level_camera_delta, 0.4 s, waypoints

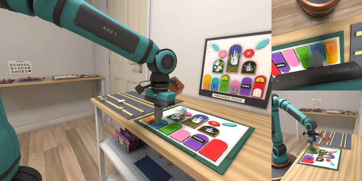R 88 226 455, 0 100 0, -62 0 79, 0. Base. Camera 249, 0 23 97, 100 -1 0

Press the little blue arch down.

R491485510500500500501 B500500500
